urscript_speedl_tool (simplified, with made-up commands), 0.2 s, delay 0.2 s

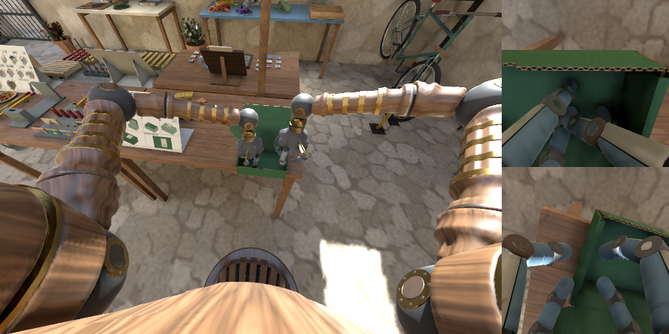R 179 643 500, 0 100 0, -82 0 57, 55, tips 0 -38 177, 38 1 177, 0 37 177, -37 -1 177. L -2 709 518, 4 100 2, -79 4 -61, 0, tips 0 -29 160, 27 -3 189, -4 -36 190, -37 -2 188. Base. Camera 1539, 0 83 56, 100 0 0

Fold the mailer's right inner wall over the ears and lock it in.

right: speedl(in_tool([0.014, -0.005, -0.008, -0.01, -0.01, -0.68]), a=5)
right: rq_move(166)
right: set_thumb([0.000, 0.000, 0.000])
right: set_index([0.000, 0.000, 0.000])
right: set_middle([0.000, 0.000, 0.000])
right: set_ring([0.000, 0.000, 0.000])
left: speedl(in_tool([0.000, 0.000, 0.000, 0.00, 0.00, 0.00]), a=5)
left: rq_move(255)
left: set_thumb([0.000, 0.000, 0.000])
left: set_index([-0.028, 0.004, -0.002])
left: set_middle([0.009, 0.012, -0.003])
left: set_ring([0.006, -0.005, 0.003])
set_base([0.000, 0.000, 0.00])
